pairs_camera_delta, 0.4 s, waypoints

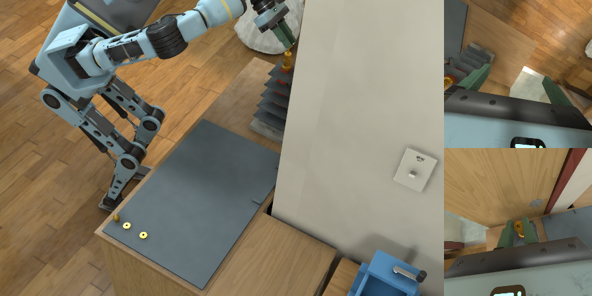R 208 -328 1642, 59 77 25, -56 61 -56, 19. L 151 -520 1805, -2 66 75, 29 -72 64, 110. Base. Camera 2143, 2 -66 -75

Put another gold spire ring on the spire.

R: position x=+0 y=+16 z=+17 grip=-10 | L: position x=+0 y=+0 z=+0
